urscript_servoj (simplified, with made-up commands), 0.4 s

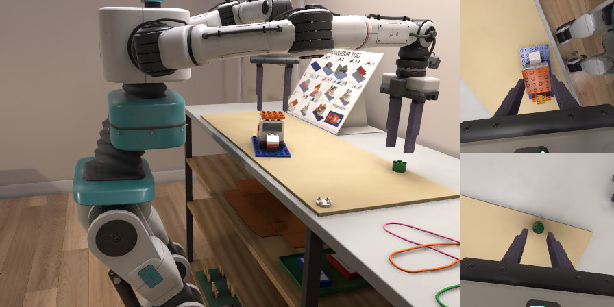R joints 99 32 -102 49 101 -90 7, 611 -329 935, -1 0 -100, 14 -99 -1, 45. L joints 105 0 -89 87 105 -92 -19, 380 -76 992, 0 0 -100, -96 29 0, 60. Torso joints 330. Base. Camera -67 -1140 1204, 28 91 -29, 96 -29 1
right: servoj([1.7255, 0.5653, -1.7802, 0.8487, 1.7580, -1.5724, 0.1271])
right: rq_move(164)
left: servoj([1.8332, 0.0056, -1.5485, 1.5271, 1.8352, -1.6051, -0.3355])
left: rq_move(136)
set_torso([0.330])
set_base([0.000, 0.000, 0.0000])

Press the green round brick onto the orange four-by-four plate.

right: servoj([1.7257, 0.5642, -1.7803, 0.8508, 1.7575, -1.5712, 0.1298])
left: servoj([1.8293, 0.0096, -1.5513, 1.5300, 1.8315, -1.6027, -0.3377])
left: rq_move(113)
